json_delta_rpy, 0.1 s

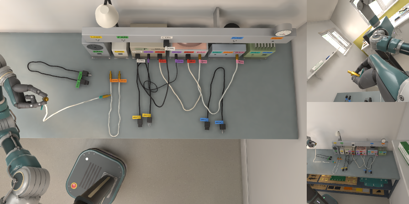R 134 -453 1320, -94 -32 -13, -33 95 1, 2, tips 20 34 124, 16 58 125, 6 45 62, -10 43 56, -22 42 51. Base. Camera -259 -502 2125, 5 -12 -99, -91 -41 0

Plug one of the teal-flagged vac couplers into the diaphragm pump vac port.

{"arm": {"position": {"x": 0.2, "y": 0.6, "z": 13.3}, "rotation": {"roll": -0.3, "pitch": 0.7, "yaw": 0.3}, "grip": 0.00}}
